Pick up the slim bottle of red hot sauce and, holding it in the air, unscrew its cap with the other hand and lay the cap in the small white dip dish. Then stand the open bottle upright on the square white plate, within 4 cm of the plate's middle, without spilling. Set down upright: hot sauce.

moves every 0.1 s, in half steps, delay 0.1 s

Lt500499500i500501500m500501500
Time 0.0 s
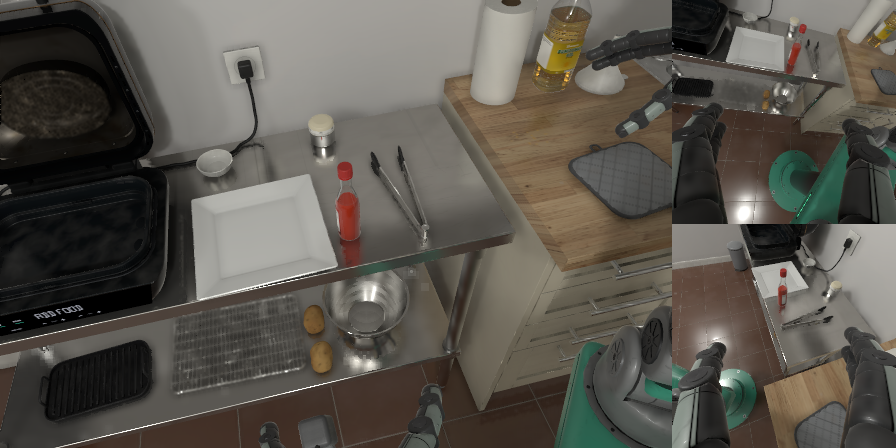C550 R591602387424564513510491599126t500425646i512574647m488574647e645546316 L496610281496565576597483519126t500575645i512426647m488426647e545554187

R492500501497502499500t500506500i500494500m500494500 L497504511502502499500t500494500i500506500m500506500
R480500502491508499500t500512500i500489500m500489500 L495512529504506499500t500488500i500512500m500512500
R466500507485514499500t500511500i500489500m500489500 L489522552506512500500t500488500i500512500m500512500
R454500508482518495500t500509499i500490499m500490499 L485530570509516501500t500490500i500511500m500511500
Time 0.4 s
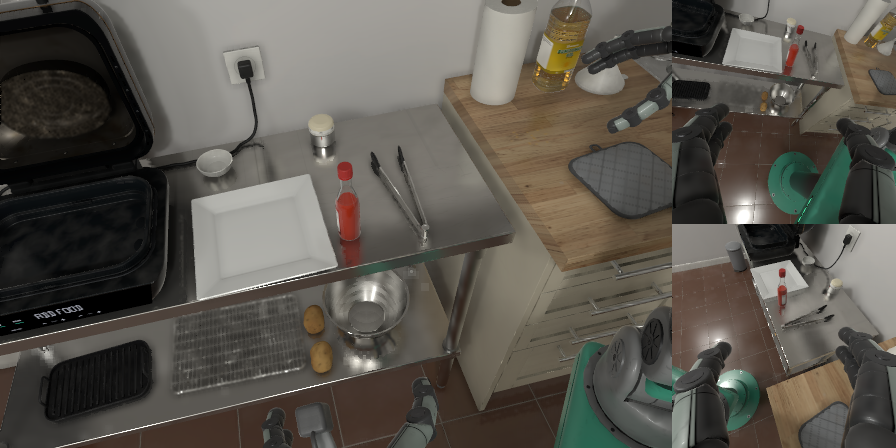C550 R587602388425565513515497599111t500436646i512563647m488563647e641544316 L495612287500563578597482514110t500564646i512437647m488437647e537555188

R447500511477522495500t500507500i500489500m500489500 L481536586511518501500t500493500i500511500m500511500
R440500511475526493500t500506500i500489500m500489500 L482540596511520501500t500495500i500511500m500511500
R437502512473526496500t500506500i500488500m500488500 L480544601513520502500t500495500i500511500m500511500
R435500513475526495500t500506500i500489500m500489500 L482544600515520501500t500494500i500504500m500504500
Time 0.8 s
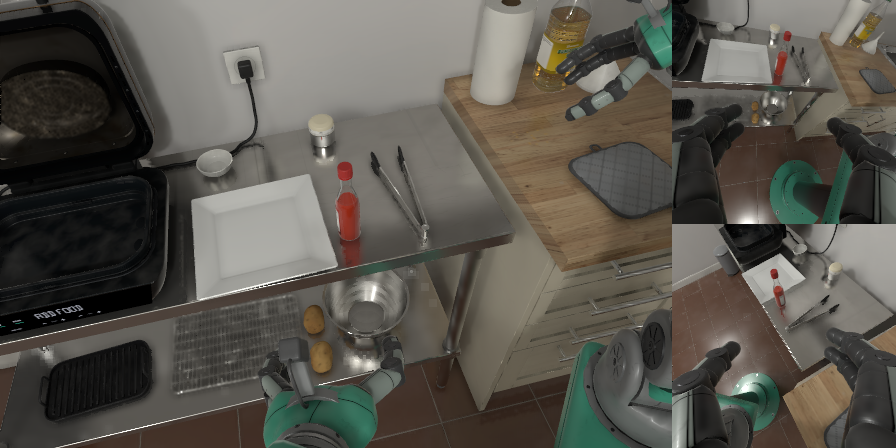C550 R573602390431571513534515593087t500445646i512549647m488549647e625539319 L491621309513556582598482496087t500556646i512451647m488451647e514561198

R435500513475528495500t500507500i500489500m500489500 L480542601515518501500t500493500i500504500m500504500
R436502510475530495500t500508500i500488500m500488500 L480542601515518501500t500494500i500500499m500500499
R436504510475530495500t500509500i500495500m500495500 L482544602516518503500t500495500i500508500m500508500
R437504512475530495500t500509500i500495500m500495500e409500510 L480544601516518503500t500501500i500502500m500502500
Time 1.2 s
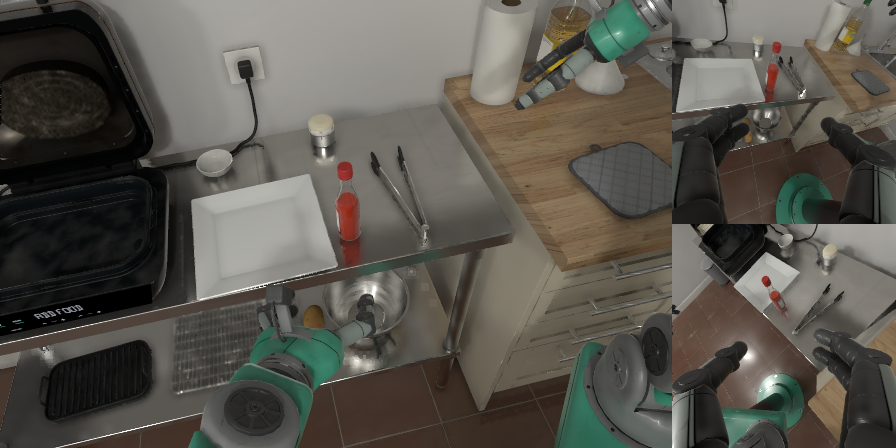C550 R560602393438577514554529579067t500454646i512538647m488538647e607537320 L487630330525548584597484480076t500549646i512455647m488455647e491574213

R437502512477530495500t500509500i500497500m500497500 L480542601518518503500t500499499e424560591
R437504512478530497500t500509500 L480546603517518501500t500488499i500508499m500508499e436552602
R435504513480530496500t500506499i500492499m500492499 L478544602518516503500t500498500i500499500m500499500e444548608
R435504514480530496500t500502500i500499500m500499500 L482544602518516503500t500501500e454550611
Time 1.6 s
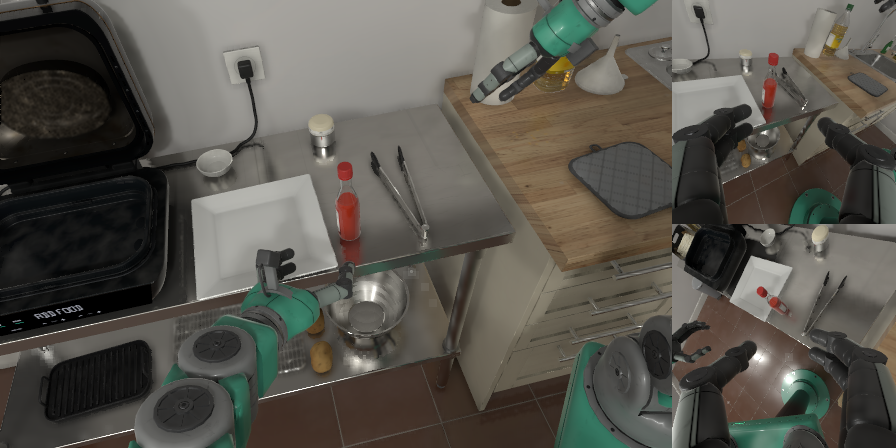C550 R548603395443581514569537563054t500463646i512534647m488534647e589538322 L483637348536540584593487466066t500543645i512459646m488459646e476586234

R437504512480530496500t500501500 L482546600518514503500t500504500e461550615
R440506511480530496500 L483548598518514503500e468550617
R440508509482532495500 L489556592520516502500e473560614
R437506512482532495500 L493568584520514502500e479580605
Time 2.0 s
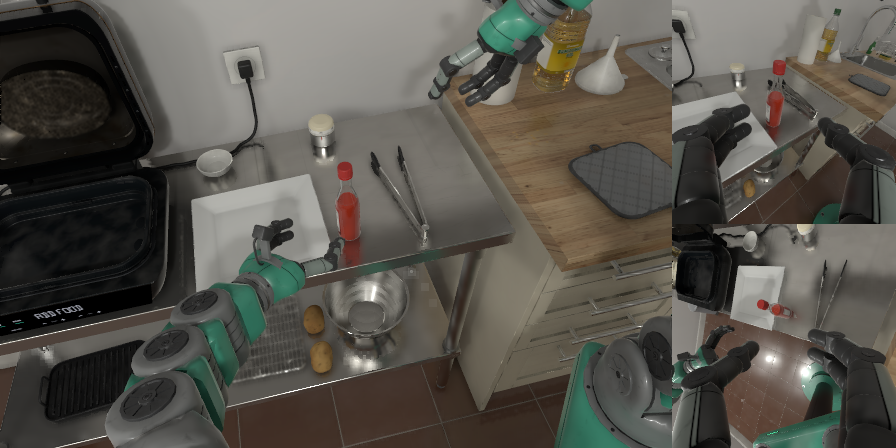C550 R534605397451586514583541537053t500464646i512534647m488534647e574542324 L480649370548528583588493452075t500547645i512455647m488455647e469596259

R440506511484530497500 L502574571517512501500e488586592
R449508510485528499500 L508570552515510501500e492572574
R459506509489522497500 L509560535513508502500e491552557
R471504507491514499500 L511548522509506501500e492540540
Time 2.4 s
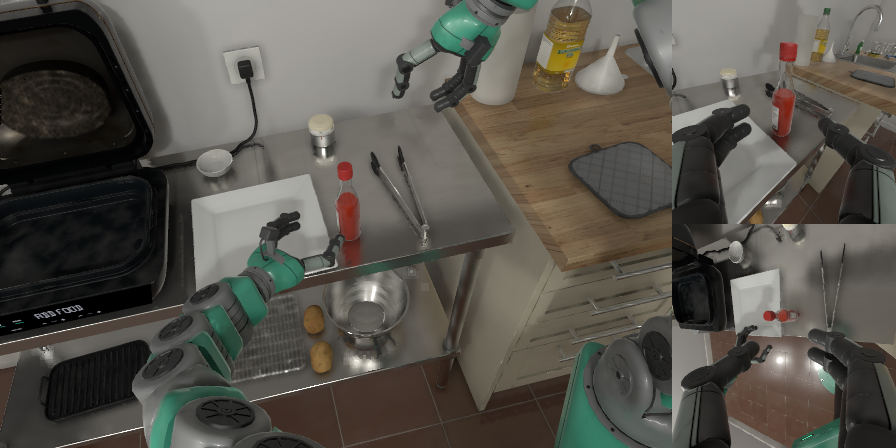C550 R524606399456589514589541519053t500464646i512534647m488534647e564546327 L482661380554521582584499445075t500547645i512455647m488455647e466611276

R484504503496508499500 L506530513506502500500
R494502500498504501500 L504514505
hold
hold
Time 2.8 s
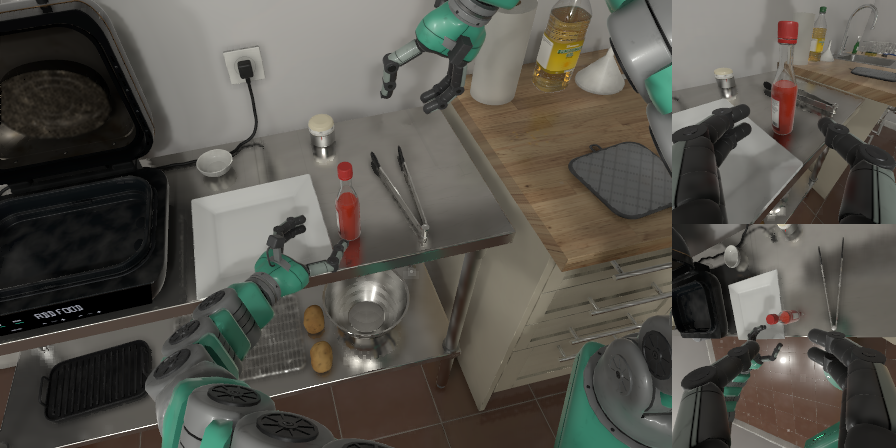C550 R522606400457589514590541514053t500464646i512534647m488534647e562547327 L482665382554519582583500445075t500547645i512455647m488455647e466614278

hold
R496500501498502501500 L516506524t500495500i500505500m500505500
R490502501497506499500 L532510548
R484504503496508499500 L544512564t500495500i500505500m500505500
R480504502496510499500 L541512562t500495500i500505500m500505500
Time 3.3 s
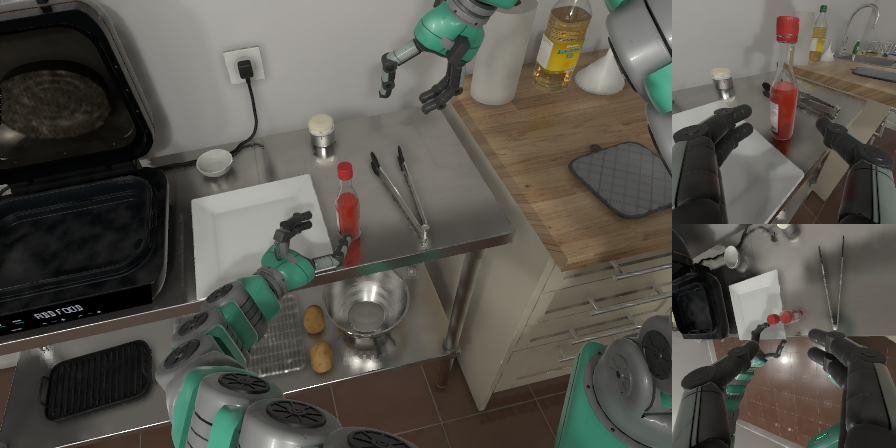C550 R520607400458589514590541510053t500464646i512534647m488534647e561547328 L488667390555519581583500444066t500542646i512459647m488459647e470616286

R477504505495512497500 L537510555t500495500i500505500m500505500
R475502506495514497500 L529508543t500495500i500505500m500505500
R475504506494514500500 L518506530t500495500i500505500m500505500
R476504504494514500500 L512504517t500495500i500505500m500505500
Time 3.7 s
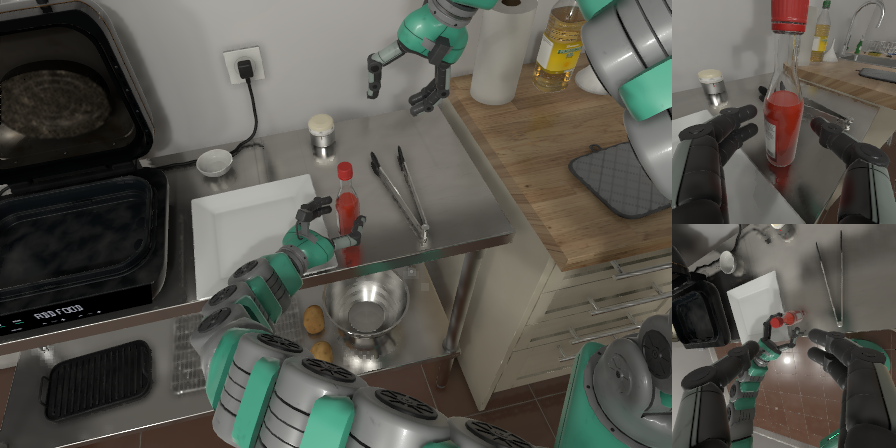C550 R516608401460591514592540501053t500464646i512534647m488534647e557549330 L494669398555519581583500444056t500537646i512464647m488464647e475618295

R476504504493514498500 L507502508t500495500i500505500m500505500
R474504504495514497500 Lt500495500i500505500m500505500
R475504506496514499500 Lt500495500i500505500m500505500
R475506506496514499500 Lt500495500i500505500m500505500
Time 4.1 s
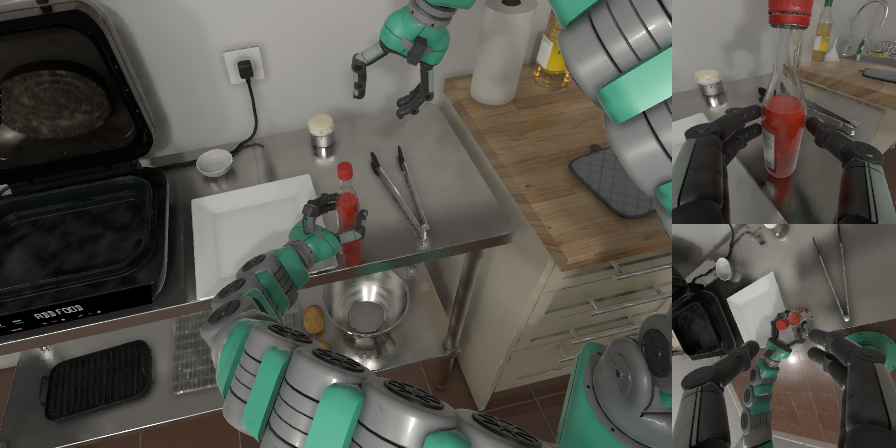C550 R511608402463592514592538491053t500464646i512534647m488534647e554551332 L495669400554519582583500445045t500531646i512469647m488469647e476618296

R474506504494514500500 Lt500495500i500505500m500505500
R474504504493512498500 Lt500494499i500505499m500505499
R474504504495512497500 Lt500483494i500513496m500513496
R475506506496514499500 Lt500472489i500521493m500521493
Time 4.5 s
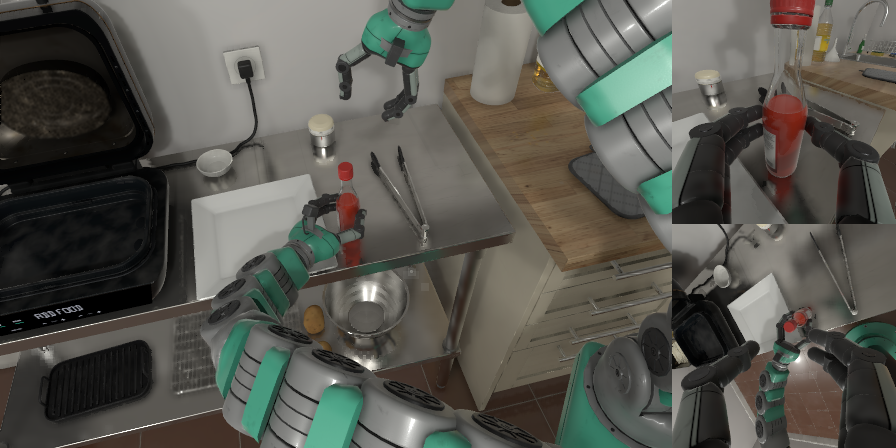C550 R505609403466593514591536480053t500464646i512534647m488534647e551552335 L495669400554519582583500445041t500529646i512472647m488472647e476618296

R475506506496516499500 Lt500470487i500523492m500523492
R474504504496514499500 Lt500470487i500524492m500524492
R474504504496514499500
R475504506496514499500 Lt500471488
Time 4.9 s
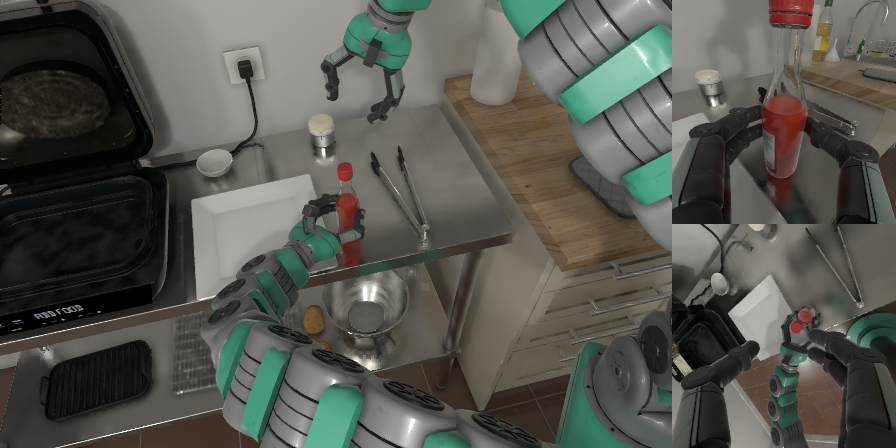C550 R500611403469594514589534469053t500464646i512534647m488534647e549553338 L495669400554519582583500445038t500527645i512472646m488472646e476618296

R475504506496514499500 L498494501
R474504504496514499500 L498486501
R475506506496514499500 L498470501
R475506506496514499500 L495454504501500502500
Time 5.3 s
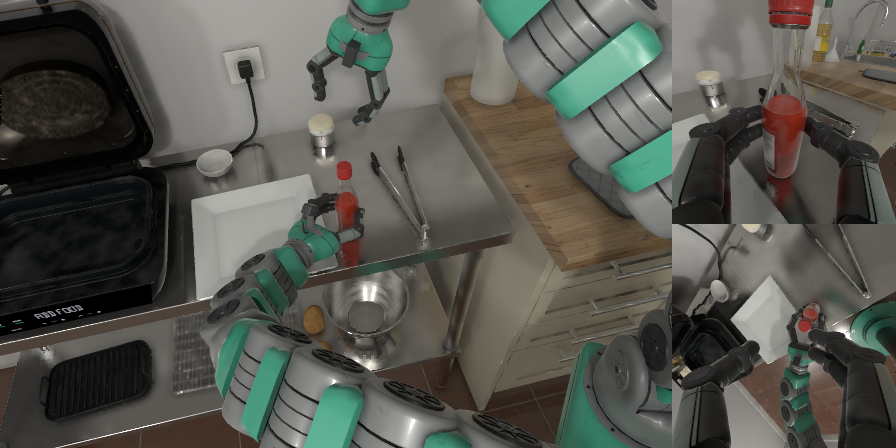C550 R495612405472595514586531459053t500464646i512534647m488534647e547555343 L495667400554519582583500445038t500527645i512472646m488472646e476616295

R477508505496512499500 L479448513507498510500
R482514504498508501500 L462450525512494517500
R485526505500504500500 L451466530515492520500
R487532504 L452482532516492522500
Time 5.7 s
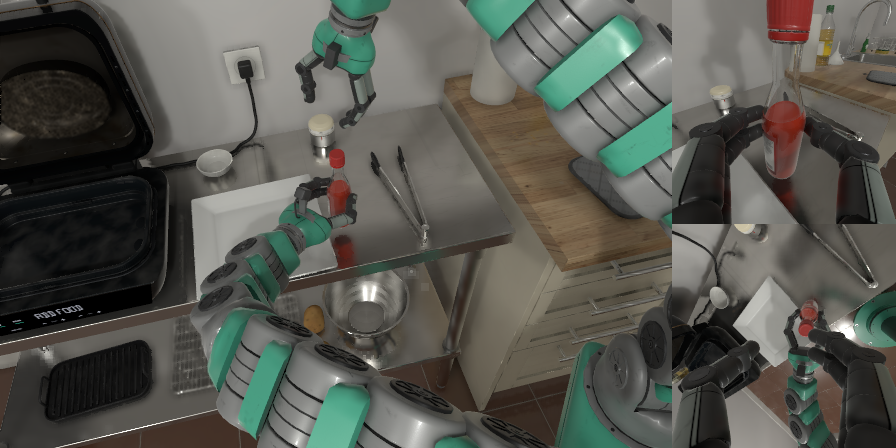C550 R490615406474596514583530452053t500464646i512534647m488534647e545557346 L488657404550519585584512448038t500527645i512472646m488472646e477612296

R491532505 L454490527513492521500
R495526504 L464494524510492518500
R497520503 L474496517506494513500
R496514501 L483498512505496509500
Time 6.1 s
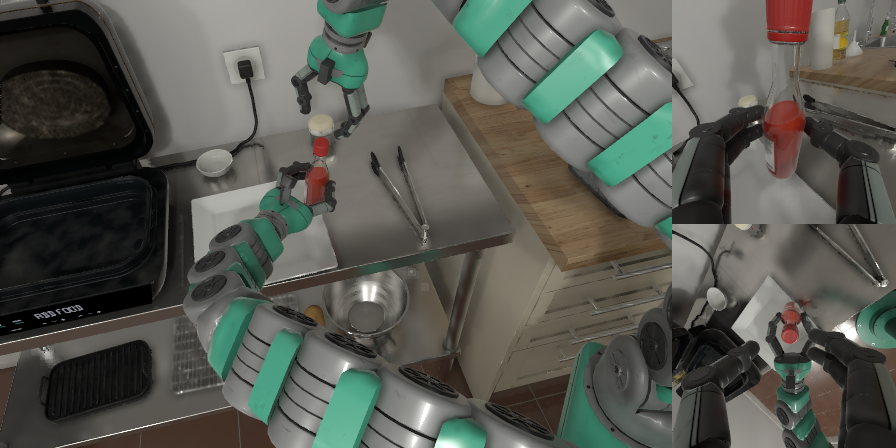C550 R488620407474596514583529452053t500464646i512534647m488534647e543560346 L480655409544519588584526452038t500527645i512472646m488472646e477613299

hold
R500502500 L497500503
hold
L500500500501498502500
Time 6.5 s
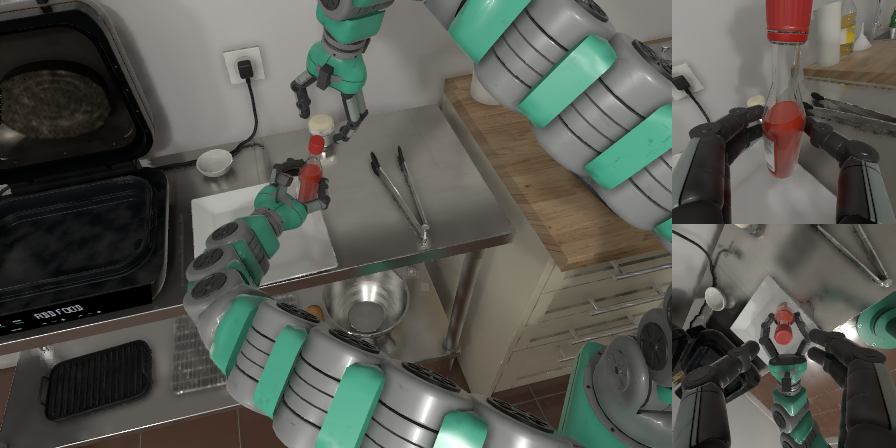C550 R488621407474596514583530452053t500464646i512534647m488534647e543560346 L478655410543519589584529454038t500527645i512472646m488472646e478614300

hold
L500498500500500500500
L500500500
hold
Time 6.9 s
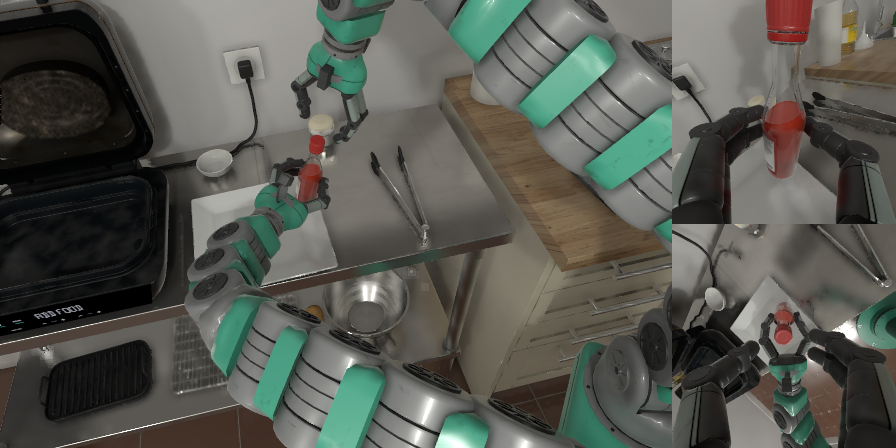C550 R488621407474596514583530452053t500464646i512534647m488534647e543560346 L478655410542519589584529454038t500527645i512472646m488472646e478614300

hold
hold
R492520502499500498500t500505500i500495500m500495500
R483538505501502496500
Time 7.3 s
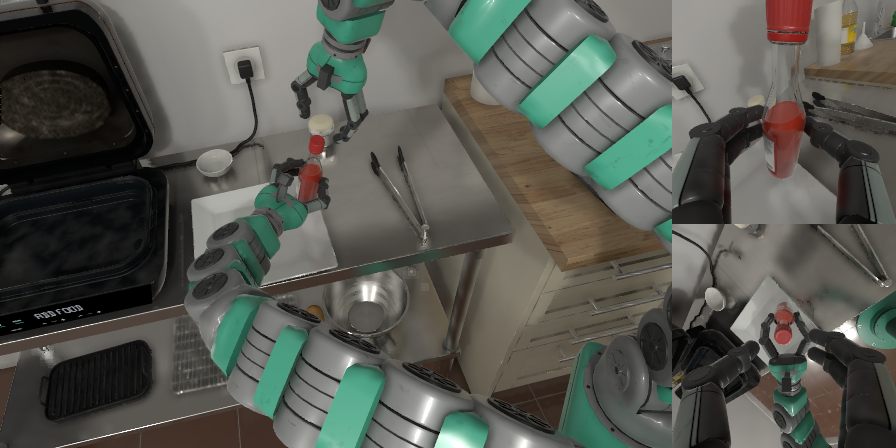C550 R488622407474596514583529452053t500464646i512534647m488534647e543561346 L478655410542519589584529454038t500527645i512472646m488472646e478614300

R481544506503502495500t500505500i500495500m500495500
R485536505503500497500t500505500i500494500m500494500
R490524503503500497500t500505500i500494500m500494500
R494514502t500506500i500494500m500494500
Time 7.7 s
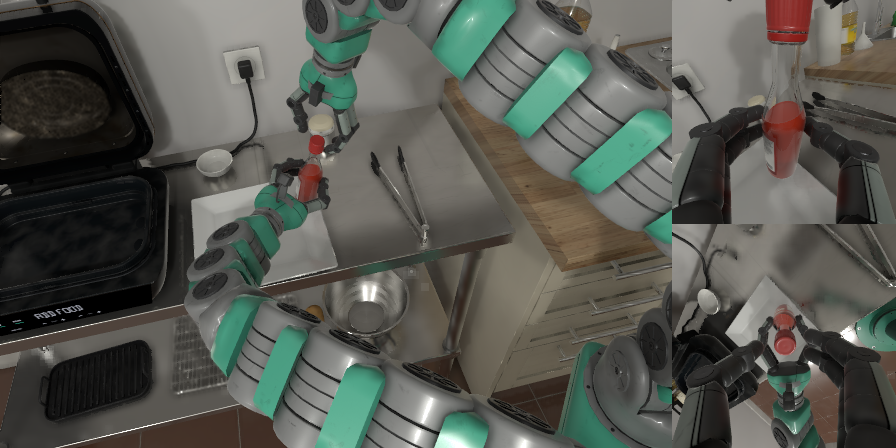C550 R485630408477596515583527452040t500470646i512528647m488528647e539565348 L478655410542519589584529454038t500527645i512472646m488472646e478614300

R498506501t500506500i500494500m500494500
Rt500506500i500494500m500494500
Rt500506500i500494500m500494500
Rt500506500i500494500m500494500
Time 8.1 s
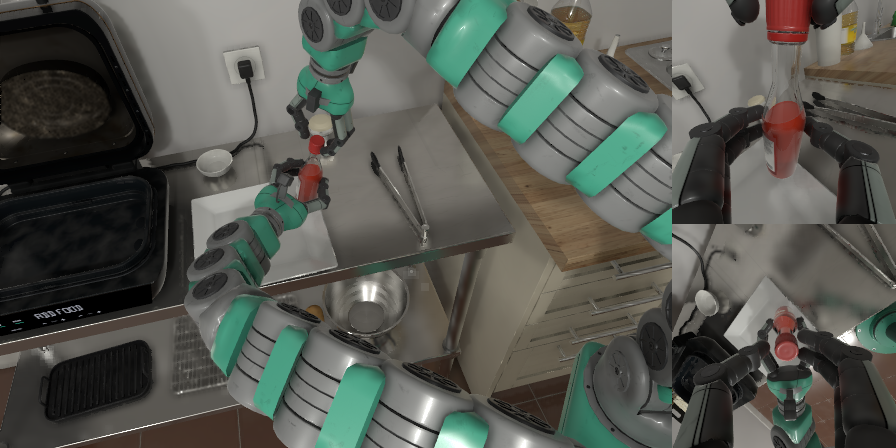C550 R484631408478596516583527452026t500477646i512521647m488521647e539566348 L478655410542519589584529454038t500527645i512472646m488472646e478614300

Rt500506500i500494500m500499500
Rt500501500i500494500
Rt500506498i500496499m500494498
Rt500516493i500488495m500484495
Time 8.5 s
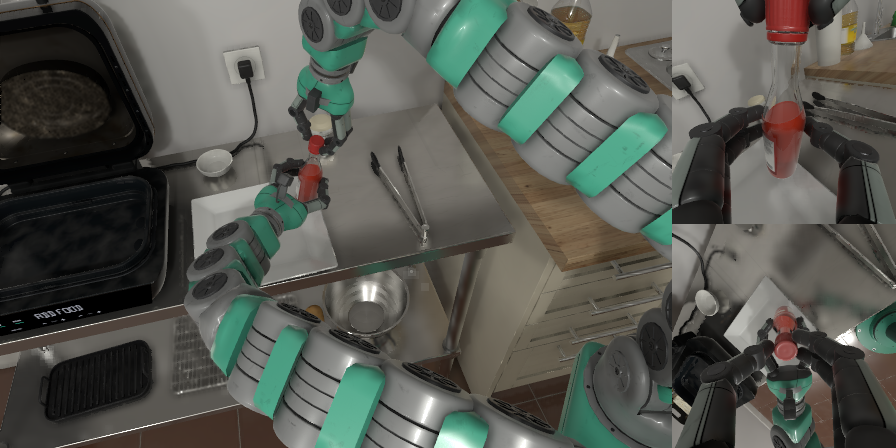C550 R484631408478596516583527452021t500480646i512516648m488520647e539566347 L478655410542519589584529454038t500527645i512472646m488472646e478614300

Rt500523490i500484493m500480493
hold
Rm500481493
hold
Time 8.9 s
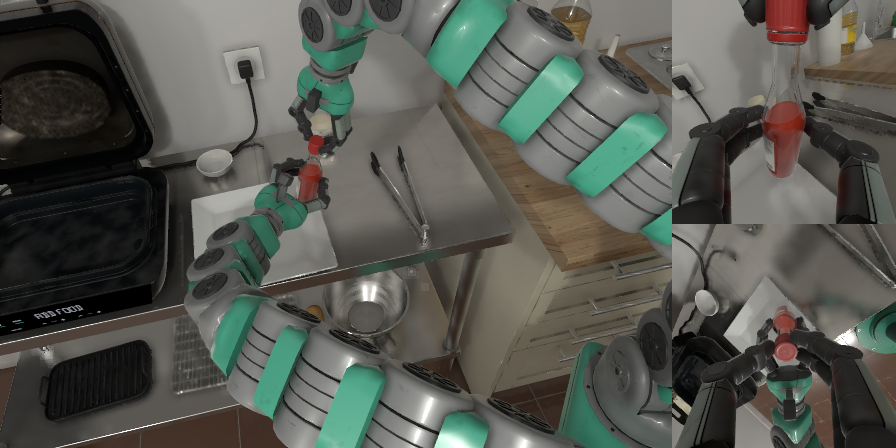C550 R484631408478596516583527452016t500483645i512514646m488519647e539566348 L478655410542519589584529454038t500527645i512472646m488472646e478614300

hold
R498500501502488499500
R498500501505476496500
R497500499507470496500t500522490i500485494m500479492
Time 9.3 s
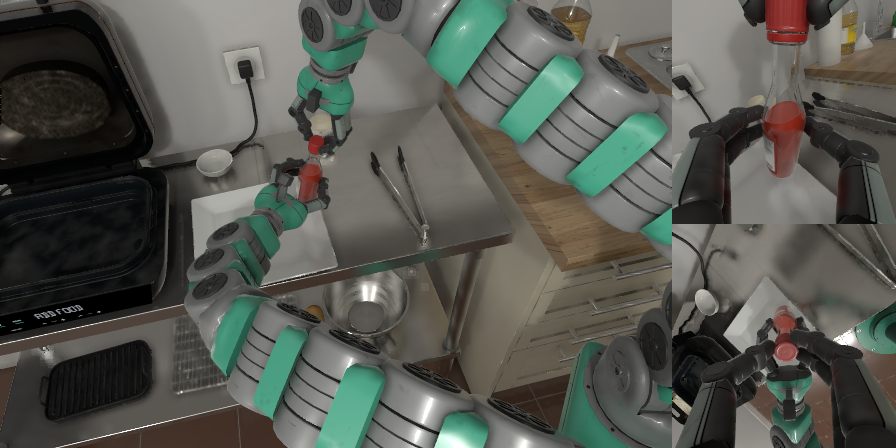C550 R484631408478596516586527456016t500483645i512514646m488519647e539566348 L478655410542519589584529454038t500527645i512472646m488472646e478614300

R499498498509468495500t500525488i500483493m500477491
R499498498508466493500t500527486i500480491m500476490
R498500501508464493500t500528485i500479490m500475489
R498500501508458493500
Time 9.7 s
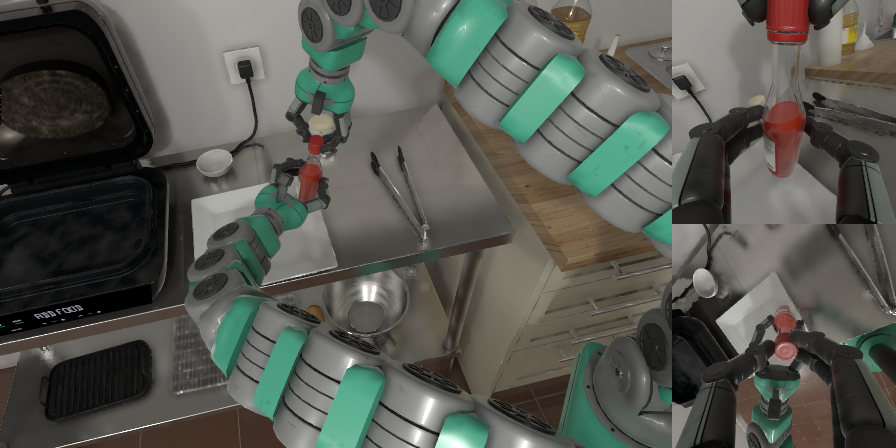C550 R484631408479596516594525478016t500483645i512514646m488518647e539566348 L478655410541518589584529455038t500528645i512472646m488473646e478614299

R497498499510454493500
R497498499512448492500
R497498499512448492500
R500498500509464495500
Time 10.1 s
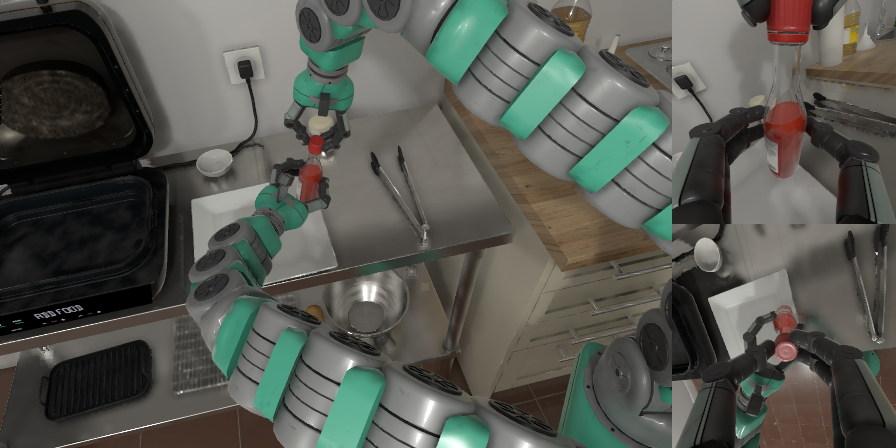C550 R484631408479596516597520511016t500483645i512514646m488518647e539565348 L478655410541518589585529455038t500528645i512473646m488474645e478614299

hold
hold
hold
R499498498507468496500
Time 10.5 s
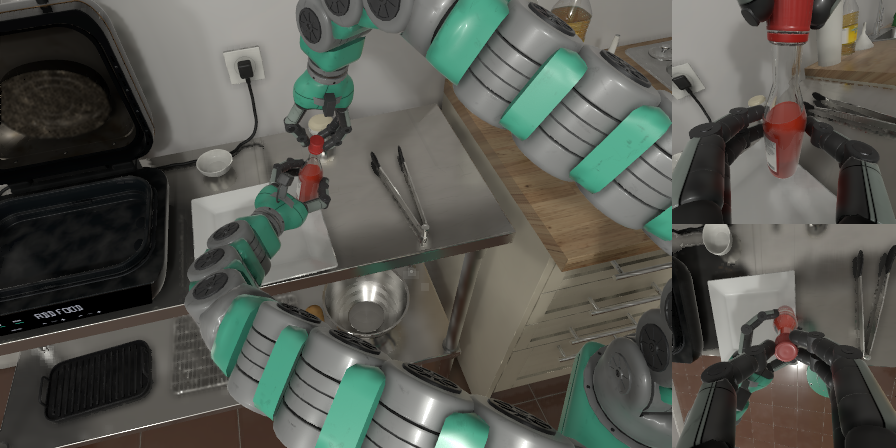C550 R484631408478596516596518523016t500483645i512514646m488518647e539565348 L478655410542519589584529454038t500528645i512473646m488473646e478614300

R497498499513436489500
R499498498519414486500
R499500498522406484500e498504494
R499500496524400484500e497506490
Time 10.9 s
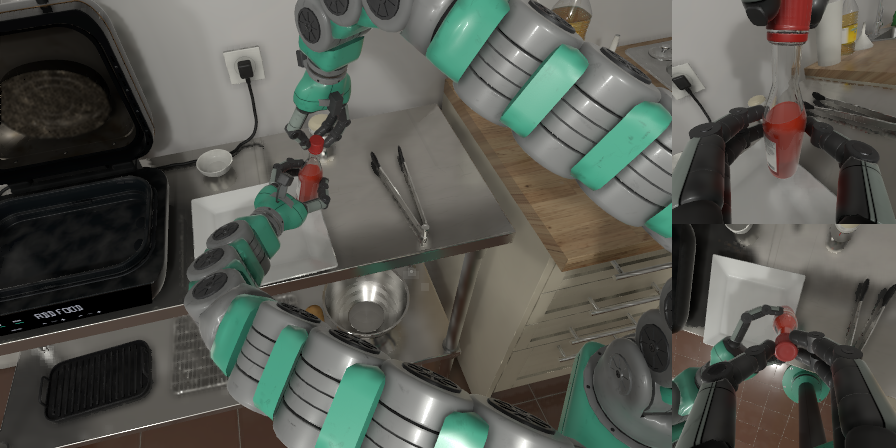C550 R483631407478596516570504571016t500483645i512514646m488518647e539565347 L478655410542519589584529454038t500528645i512473646m488473646e478614300

R501498496524398484500
R501498496522398483500
R503500497522398483500
R503500497522398483500 L500500500
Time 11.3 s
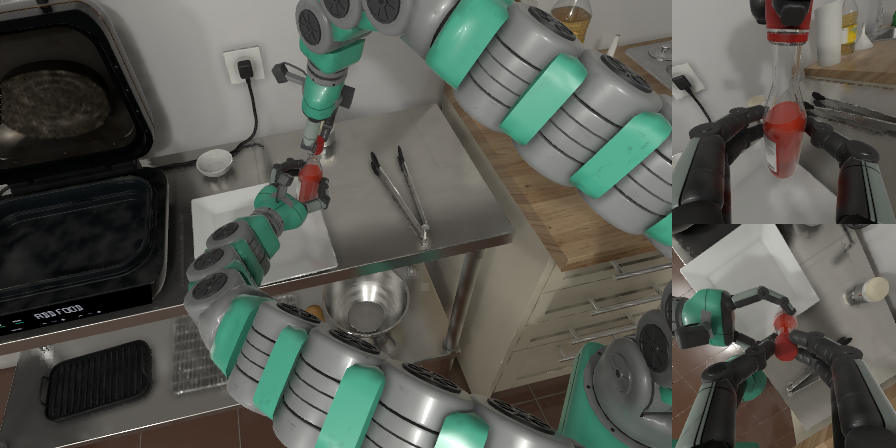C550 R483631407479596516514487598016t500483645i512514646m488518647e539565347 L478655410542519589584529454038t500528645i512473646m488473646e478614300

R503498497524398484500
R501498497524396484500e500502494
R502500499524398482500
R503500501524398482500
